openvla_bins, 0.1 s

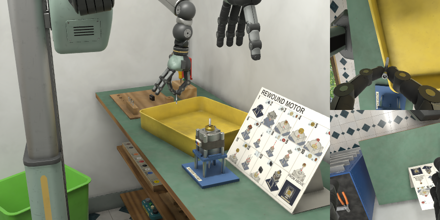R 162 -137 938, 3 95 32, -21 -31 93, 126, tips 0 -75 145, 23 74 147, 0 74 147, -23 74 147. L 46 -75 1753, -9 95 30, 95 0 30, 0, tips 0 10 145, 23 -86 142, 0 -7 146, -23 -86 142. Base. Camera 1528, -3 -95 -32

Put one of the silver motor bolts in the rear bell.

128 128 128 128 128 128 255 128 128 128 128 128 128 128 128 128 128 128 128 138 133 110 128 130 130 0 128 128 128 128 128 128 128 128 128 128 128 128 128 128 128
